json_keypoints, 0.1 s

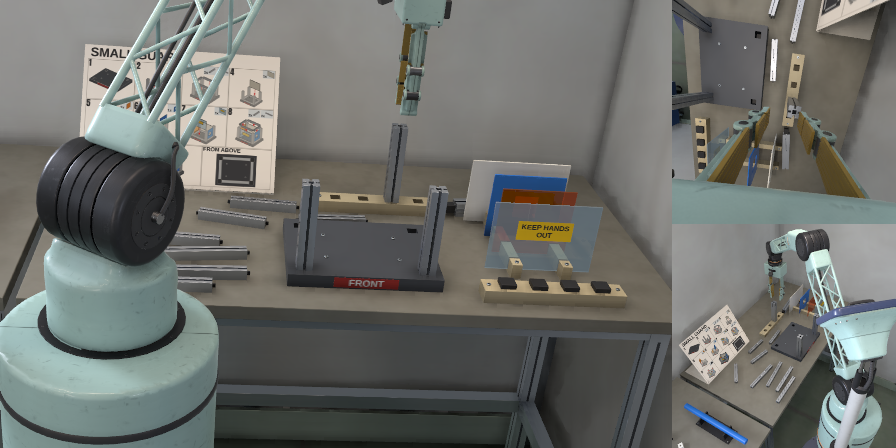R 737 -502 264, -2 0 -100, 100 0 -2, 57. Base. Camera -1124 -141 888, 89 -12 -44, -8 -99 9
{"arm": {"points": [739.4, -502.5, 384.4, 698.2, -502.0, 265.3, 775.0, -502.2, 263.5]}, "base": [0.0, 0.0, 0.000]}

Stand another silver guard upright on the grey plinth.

{"arm": {"points": [757.5, -501.6, 370.4, 718.8, -501.7, 250.5, 795.6, -501.8, 250.3]}, "base": [0.1, 0.0, 0.000]}
